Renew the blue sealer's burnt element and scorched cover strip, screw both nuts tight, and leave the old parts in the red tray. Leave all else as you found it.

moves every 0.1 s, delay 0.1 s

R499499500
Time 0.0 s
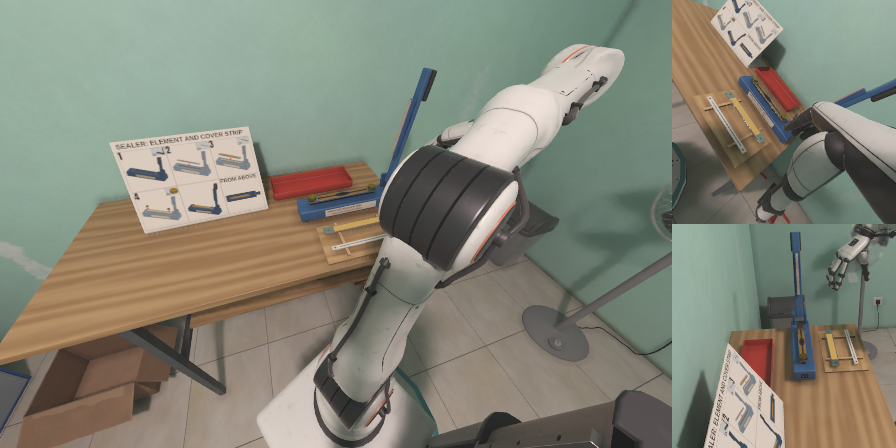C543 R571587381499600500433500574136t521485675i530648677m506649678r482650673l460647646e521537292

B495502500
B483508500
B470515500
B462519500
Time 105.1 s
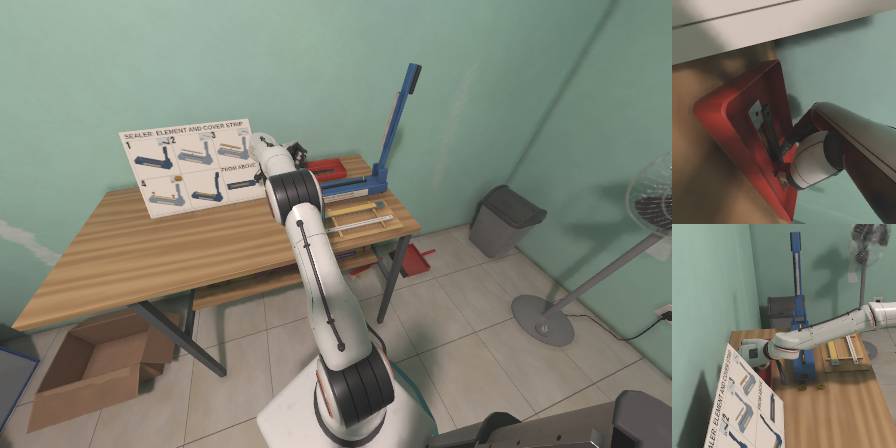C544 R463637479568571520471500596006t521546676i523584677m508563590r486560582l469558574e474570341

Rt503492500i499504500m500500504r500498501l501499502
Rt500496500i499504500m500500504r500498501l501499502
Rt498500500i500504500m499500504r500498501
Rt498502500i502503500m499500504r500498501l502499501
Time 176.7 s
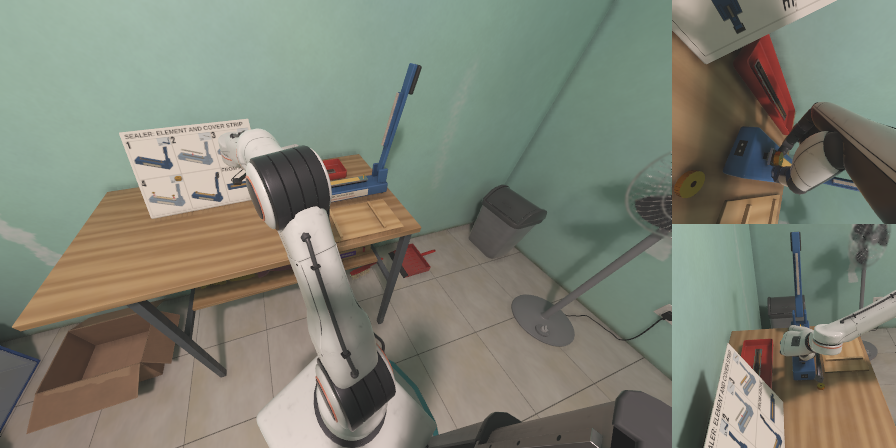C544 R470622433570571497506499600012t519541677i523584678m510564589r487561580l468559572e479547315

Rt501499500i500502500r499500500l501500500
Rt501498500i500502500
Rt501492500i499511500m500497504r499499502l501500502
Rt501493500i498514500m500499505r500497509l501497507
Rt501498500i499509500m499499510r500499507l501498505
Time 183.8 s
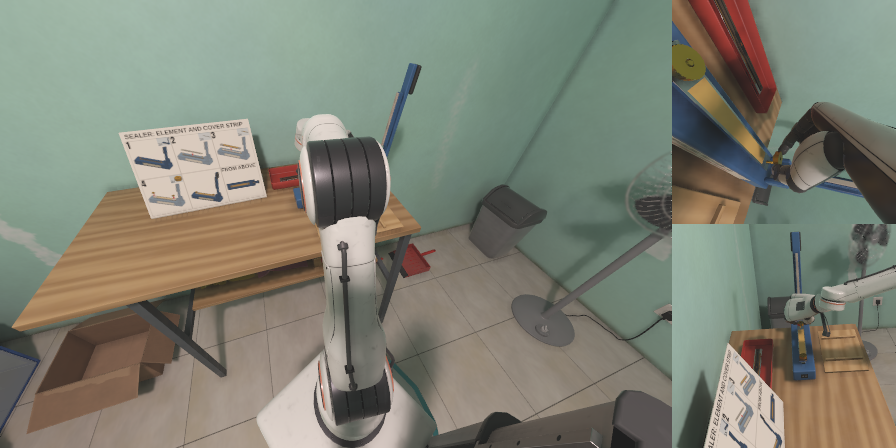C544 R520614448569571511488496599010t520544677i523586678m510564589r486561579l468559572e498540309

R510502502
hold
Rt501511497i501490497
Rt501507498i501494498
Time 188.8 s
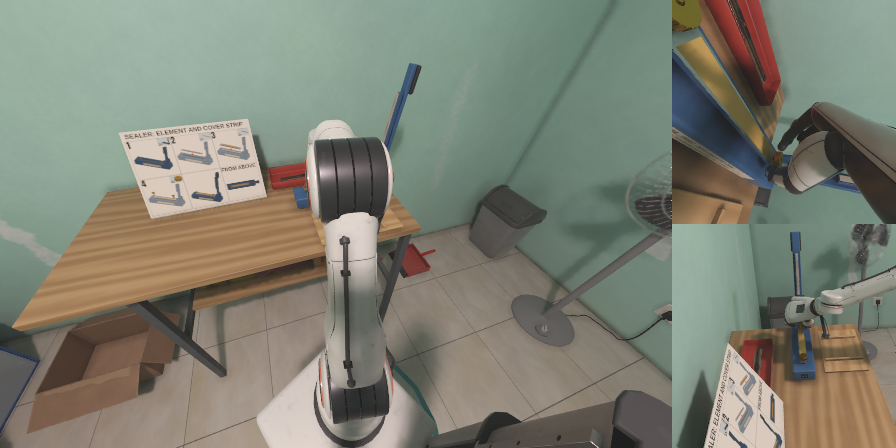C543 R524620450570571512488496599016t530538677i529593678m508558599r486555592l471556583e499542313

R510496509497500500500m500497505r500496504l502497504
R495498497t501505499m500497505r500496504l502498504
R489498493t501507498m500497505r500496504l503498504
R488498494t503509498m500497505r500496504l503498504
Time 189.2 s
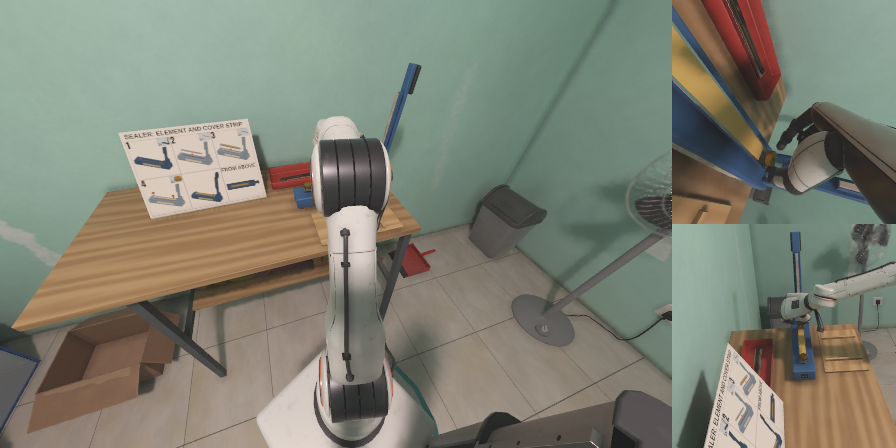C544 R527619452570571508488501599016t529536677i530593678m508553605r486551597l472552587e499543314

R487499497t504510497m500497505r500497504l503498504
R486498499t506511497m500497505r500497504l503499505
R486498502t505514497m500497505r500497504l503499505
R488498505t505517497m500498505r500497504l503499505
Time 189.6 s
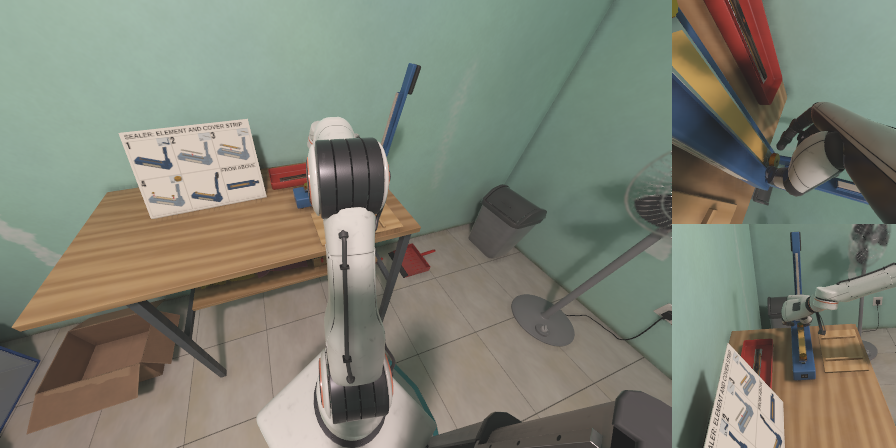C543 R523619451570571508488500599014t532536677i530593678m508549612r487547605l474549593e498543314

R490499507t504518497m500499504r500497504l503499505
R494499501t503516497r500498503l503499505
R500499481t503516497l503499505
R505498468t503515496
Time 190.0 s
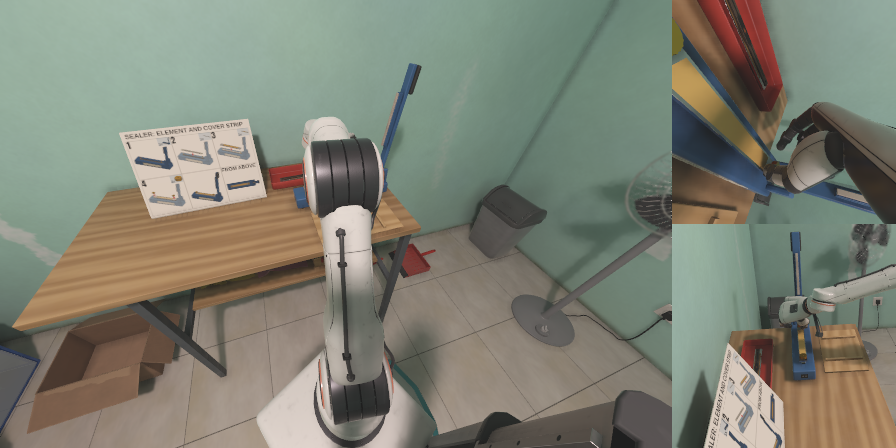C544 R520619451570571508488501599008t534541677i530593678m508548617r487544612l475547599e497542313

R507498479t501503498l502500503
R507499497t496490502
R508501504t494487503i499495499
R509500503t496490503i499493499
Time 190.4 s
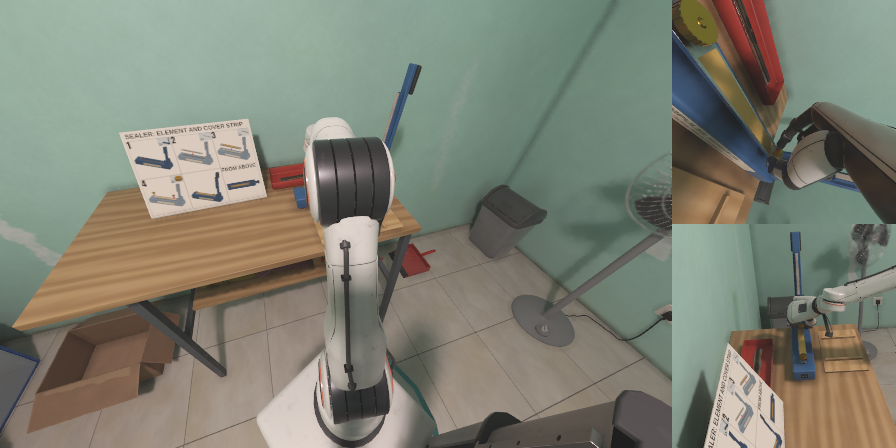C544 R522619446570571509487500599004t534546675i530596678m508548617r487544613l475546601e499540309

R509500502t498495501i499491498
R510500500i499489498
R511500498i498488498
R512499496i499488497
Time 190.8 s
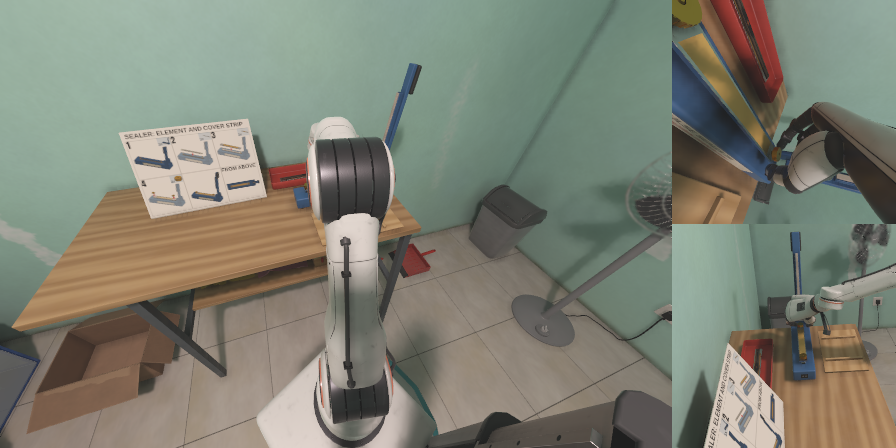C544 R525619447570571509487500599011t531539677i530594678m508548617r487544613l475546601e499541309

R512499494i500488497
R509499498i501490496
R504500514i502493497
R498500525i502500499
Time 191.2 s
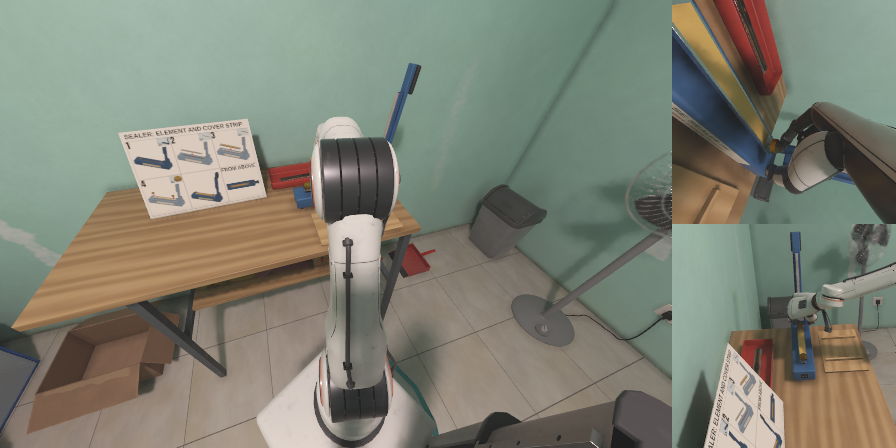C543 R530619448570571509488500599007t531539677i529586676m508548617r487544613l475546601e500541312

R493500516i501508502
R490499500i500508503
R489498493i499505502
R488499494t503504499
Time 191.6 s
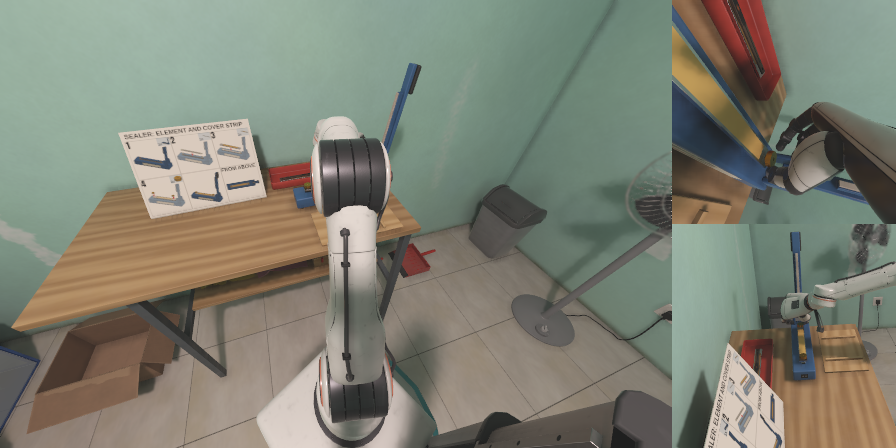C544 R527619453570571508488501599012t529536678i531592678m508548617r487544613l475546601e499543315

R488499496t505506498
R487499499t507508498
R488498502t507512497
R489499504t505515496
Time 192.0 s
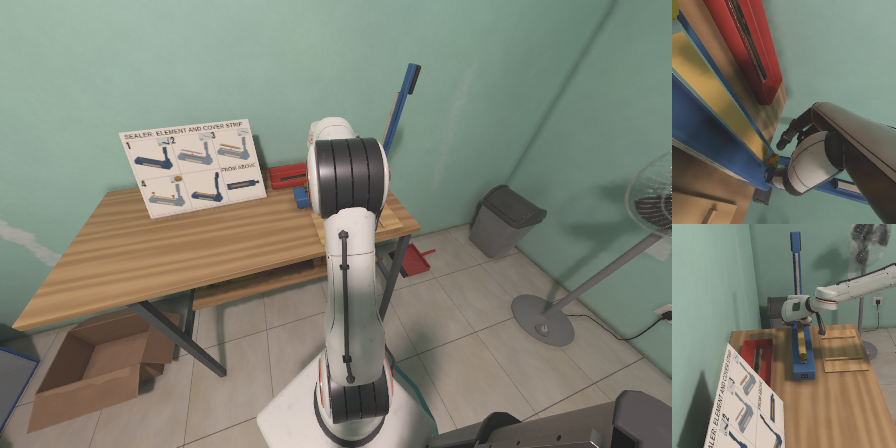C543 R523619452570571509488500599014t533535677i530593678m508548617r487544613l475546601e498543315

R491499506t503517496
R494500501t500515497
R500498481t500515498
R505498468t501515498
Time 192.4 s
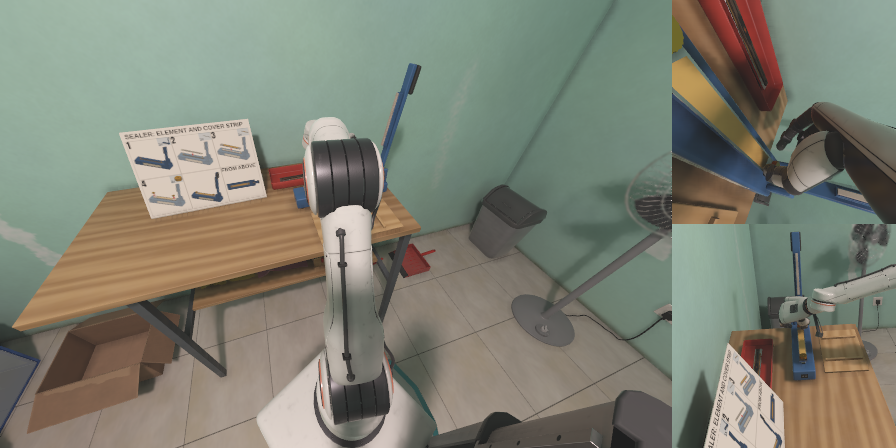C544 R520620452570571508488501599008t534541676i530593678m508548617r487544613l475546601e497542313

R507498478t498502500
R507500497t497491502
R508501504t497488502i499495499
R509500504t498491501i499493498
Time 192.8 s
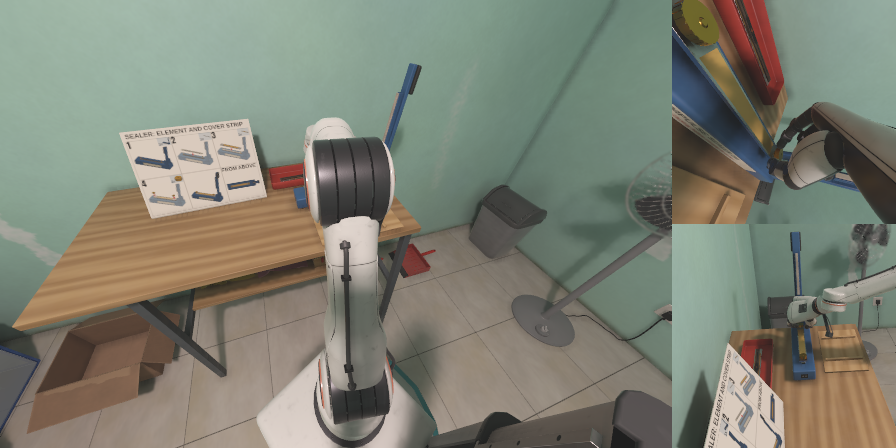C544 R522619446570571509487500599005t532546676i530596678m508548617r487544613l475546601e499540309

R510499502i498491498
R511499500t499498500i498489498
R512499498i499489498
R510500499i500488498
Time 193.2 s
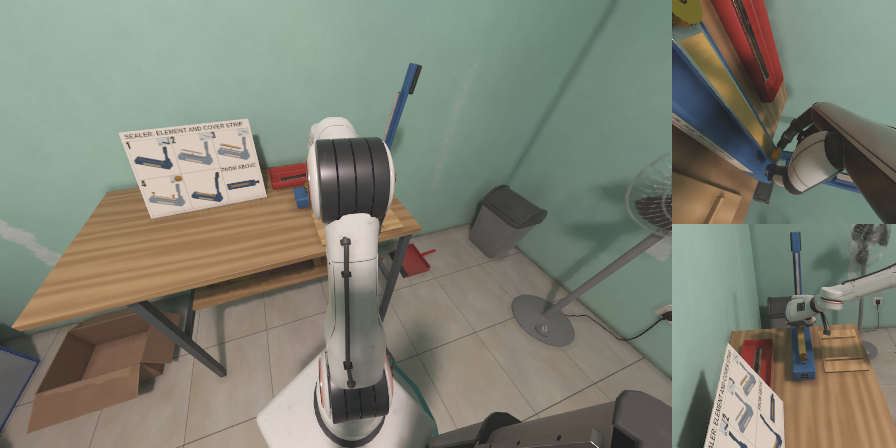C544 R526619447570571509487500599011t531539677i529594678m508548617r487544613l475546601e500541309

R503500503i501488497
R496500507i502491498
Ri502497498
Ri502505500
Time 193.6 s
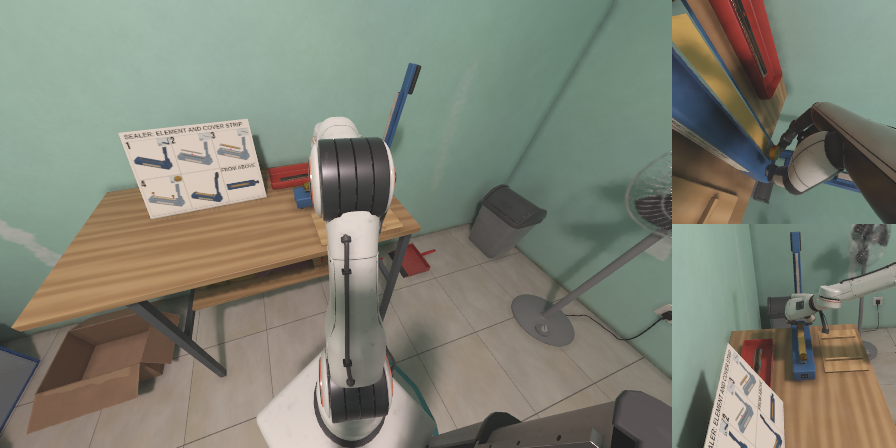C544 R526620449570571508488500599007t531539677i530585677m508548617r487544613l475546601e499542312

Ri501512501
R499498499i499515502
R502498502i498504501
R508499510i499497500
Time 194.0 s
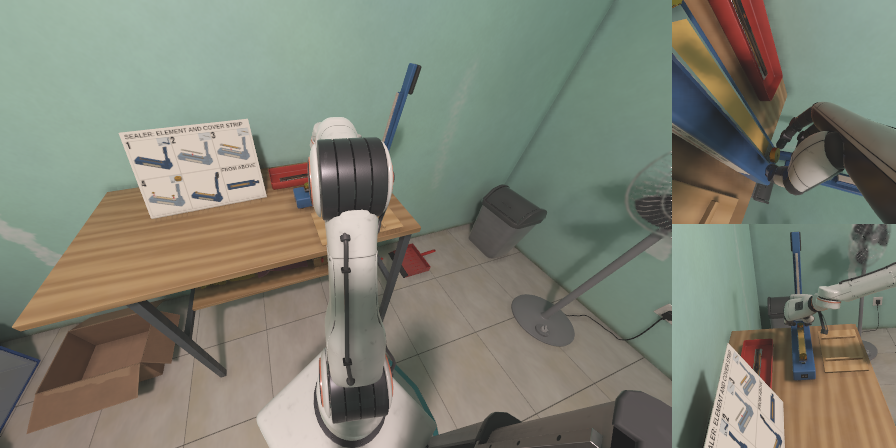C544 R526619450570571509488500599014t531539677i531600678m508548617r487544613l475546601e499542312

R510500514i499494500
R502500506i500497500
R493498497
R489498493t501504500
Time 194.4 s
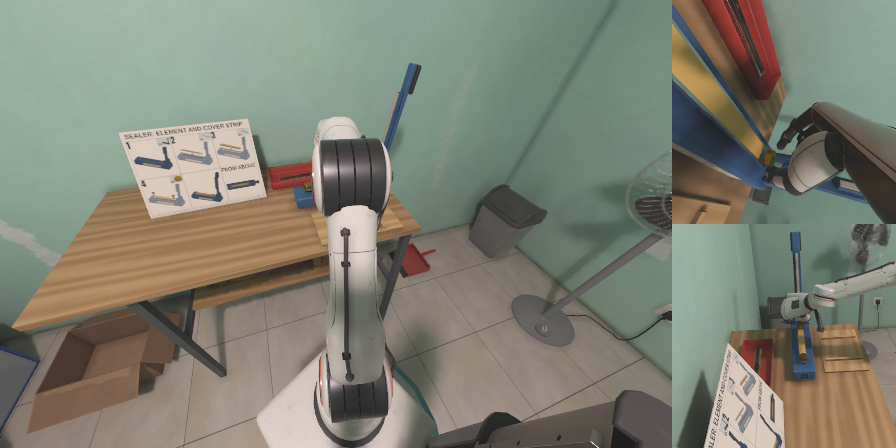C544 R528619453570571508488500599014t529536677i530594678m508548617r487544613l475546601e499543315

R489499494t503506500
R488499496t505509499
R487499499t506510498
R487499502t506513497
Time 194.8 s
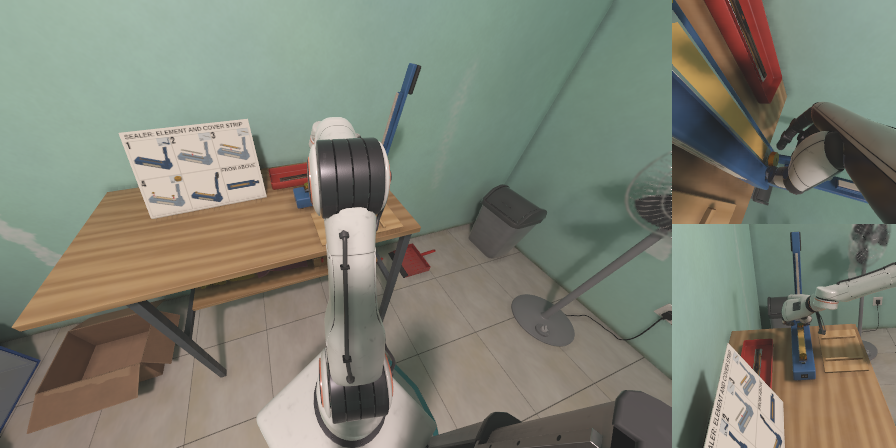C543 R524620451570571509488500599014t530536678i530594678m508548617r487544613l475546601e498543314

R489499505t505515495
R490499507t504517494
R494499502t503516494
R500499481t503516496
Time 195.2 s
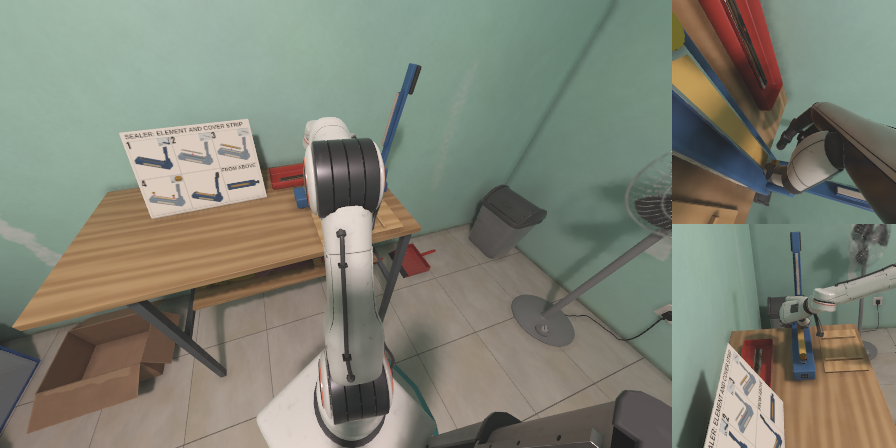C543 R520620453570571508488501599012t534537676i530594678m508548617r487544613l475546601e497543316

R505498468
R506498478t502504501
R507499497t496491504
R508500504t494488504i499494499
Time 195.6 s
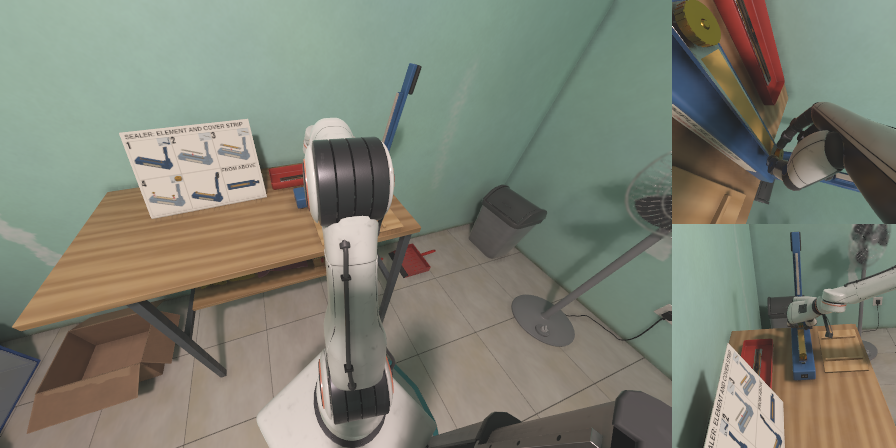C543 R521619445570571510487499599000t537551674i531597679m508548617r487544613l475546601e499540308

R509500504t495490502i498491499
R510500502i498489498
R511500500i498488498
R512499498i499487497
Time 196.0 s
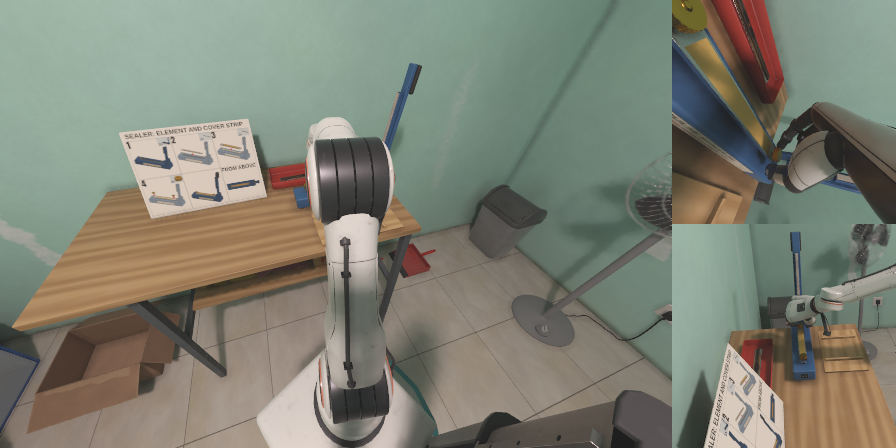C544 R525619447570571509487500599010t531539677i529594679m508548617r487544613l475546601e499541310

R512499496i501487496
R511499493i502490497
R508500497i503493497
R504500514i502496498
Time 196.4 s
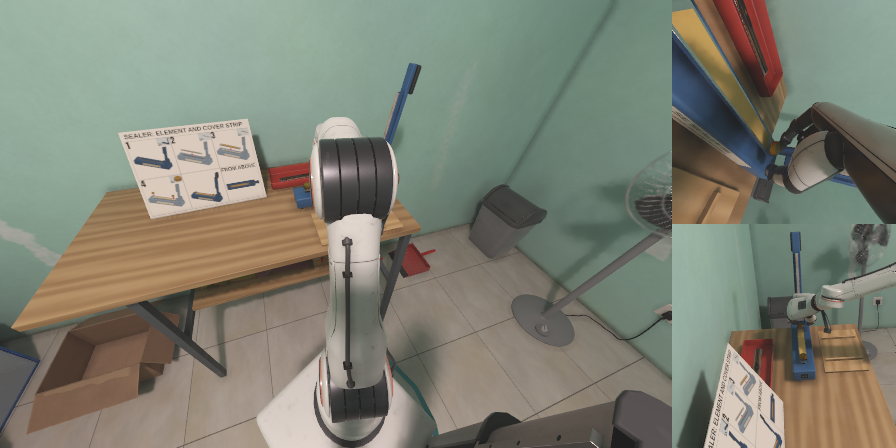C544 R529619446570571509488500599009t531539677i530590678m508548617r487544613l475546601e500540309

R499500525i501500499
R494500516i499506502
R490499499i498506502
R488498493
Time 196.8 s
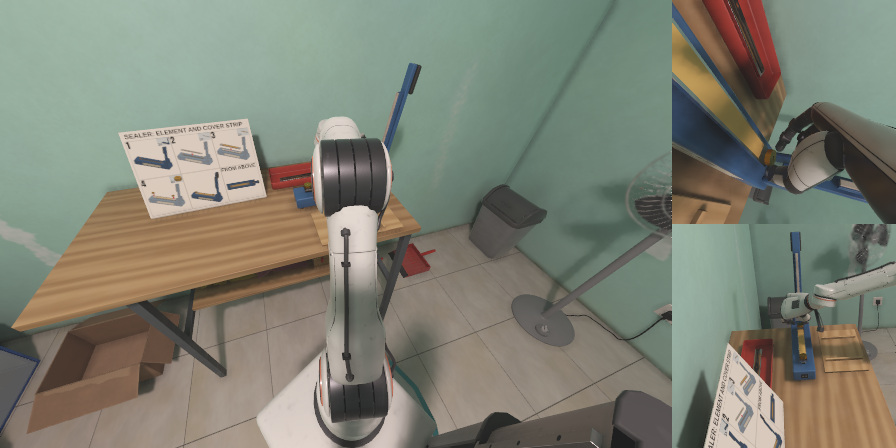C544 R528620453570571508488501599011t529537678i531591677m508548617r487544613l475546601e499543315

R488499494t503503499
R488499497t505505498
R488498499t506507497
R488498502t507511496
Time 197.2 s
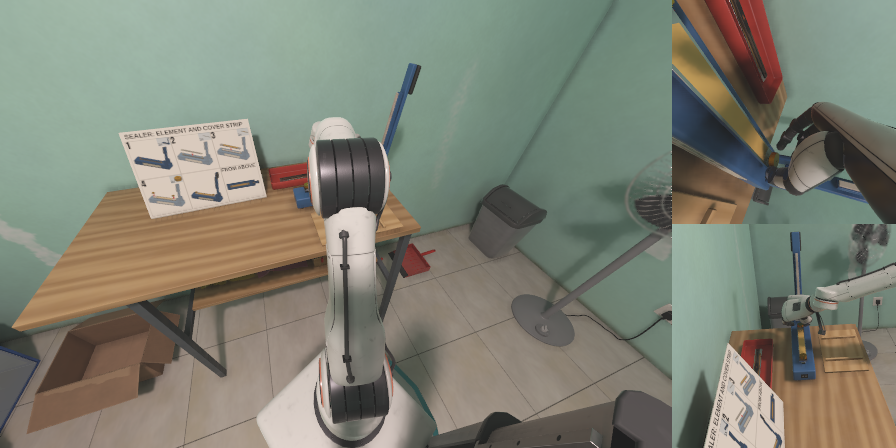C543 R524620452570571509488500599015t531535677i530593678m508548617r487544613l475546601e498543314

R489499504t504514496
R491499506t502515497
R494500501t500514499
R500499481t501515500
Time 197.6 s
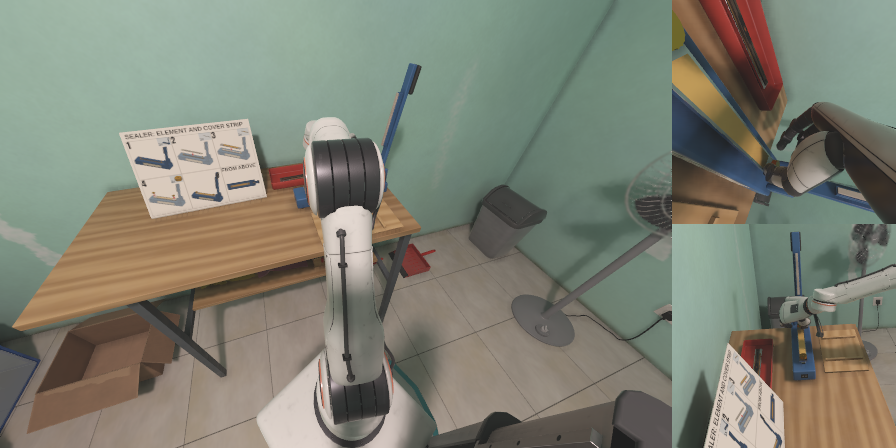C543 R520620453570571508488501599012t534537676i530593678m508548617r487544613l475546601e497543316

R505498468t501515499
R507498478t501504501
R507499497t498491501
R508501504t497488501i500495499
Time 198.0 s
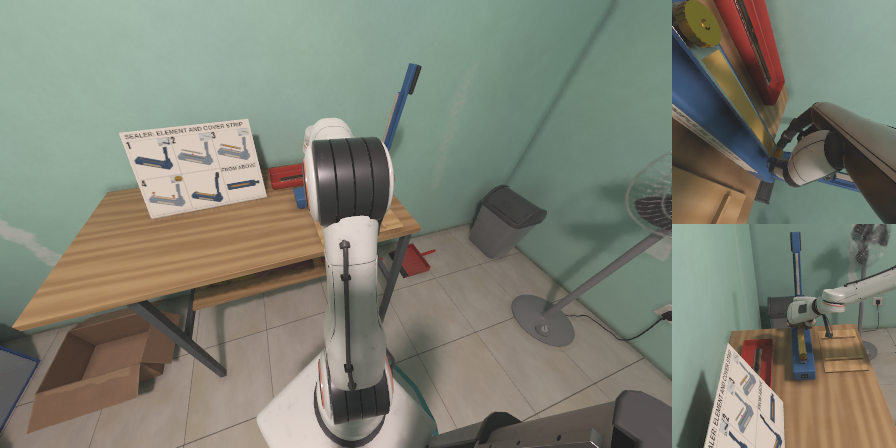C543 R521619445570571510487499599000t534551677i530596678m508548617r487544613l475546601e499540308

R510500504t497490500i499493499
R510500502t498495500i499491499
R511500500i498490499
R512500498i499489498
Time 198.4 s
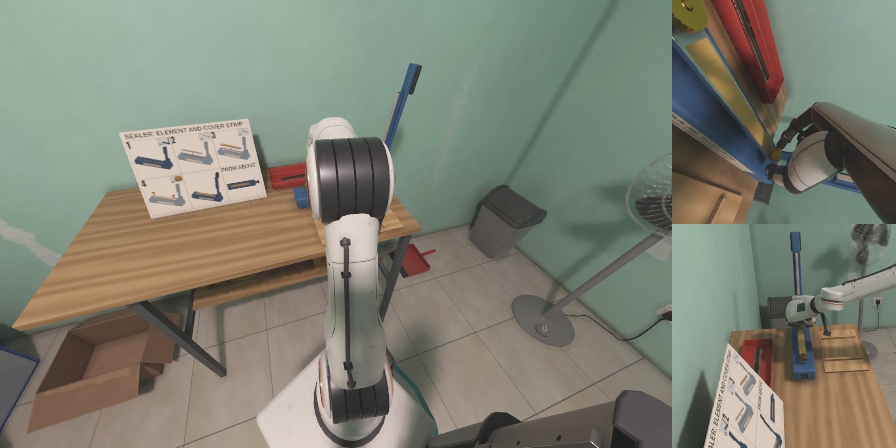C544 R524619447570571509487500599011t531539677i530595679m508548617r487544613l475546601e499541310

R510500499i499488497
R503500503i500488496
R497500507i501491496
Ri502496497
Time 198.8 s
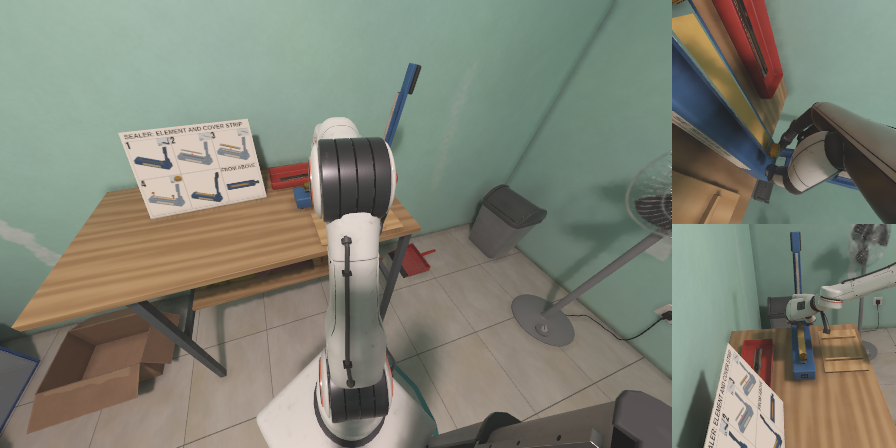C544 R527620448570571509488500599008t531539677i529588677m508548617r487544613l475546601e499541312

R498498500i502504500
Ri502511503
Ri501513503
Ri499505502
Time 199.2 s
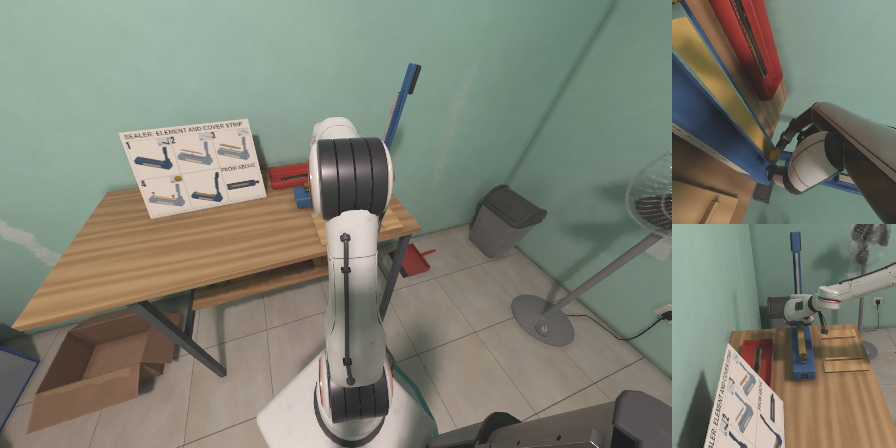C544 R526620449570571508488500599011t531539677i532594678m508548617r487544613l475546601e499542312

Ri498498500
Ri499495499
hold
hold
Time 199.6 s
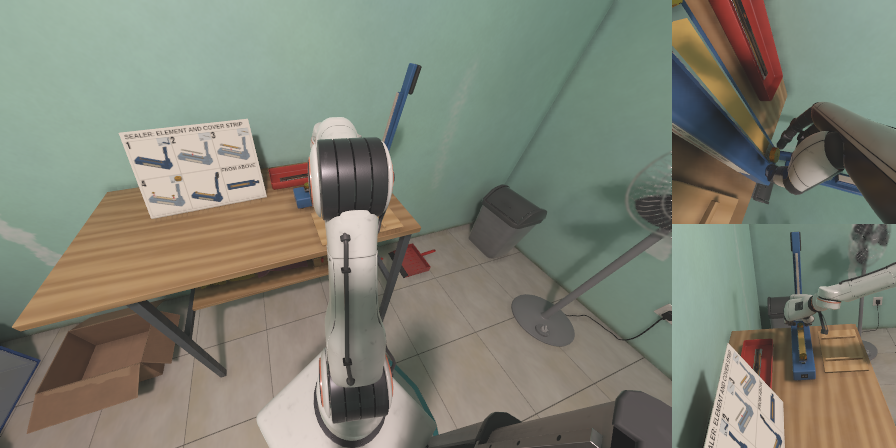C544 R526620449570571509488500599011t531538677i530594678m508548617r487544613l475546601e499542312

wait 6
R506499509
R511498516
R506499510
R495498498
